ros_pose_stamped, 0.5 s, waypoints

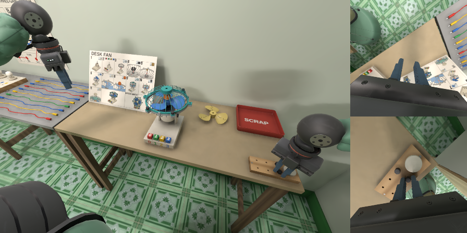R 512 -225 32, 0 0 -100, -50 -87 0, 15. L 459 604 247, 0 0 -100, 65 76 0, 28. Camera 136 33 509, 71 27 -65, 36 -93 0
right_pose: {position: {x: 0.5120, y: -0.2248, z: 0.0319}, orientation: {x: 0.966, y: -0.259, z: 0.000, w: 0.001}}
right_gripper: {position: 0.0153}
left_pose: {position: {x: 0.4588, y: 0.6035, z: 0.2467}, orientation: {x: 0.346, y: 0.938, z: -0.001, w: 0.002}}
left_gripper: {position: 0.0283}

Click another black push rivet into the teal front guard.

right_pose: {position: {x: 0.5127, y: -0.2242, z: 0.0488}, orientation: {x: 0.967, y: -0.257, z: -0.001, w: 0.001}}
right_gripper: {position: 0.0003}
left_pose: {position: {x: 0.4590, y: 0.6033, z: 0.2466}, orientation: {x: 0.346, y: 0.938, z: -0.001, w: 0.002}}
